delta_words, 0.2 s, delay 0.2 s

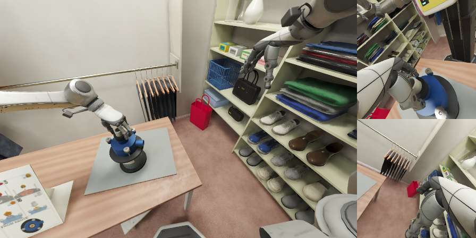R 261 172 399, 0 100 0, -13 0 99, 104, tips 9 -10 133, 25 112 135, 7 113 135, -11 113 131. L -279 438 366, 0 100 0, -97 0 24, 65, tips 12 -10 134, 26 -92 136, 7 -92 136, -11 -44 71. Base. Camera 699, 0 68 73, 100 0 0

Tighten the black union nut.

R right 0 tipaway 0 L down 2 away 1 cw 18 close 14t501496500i500508500m500508500r500500499 B500500500
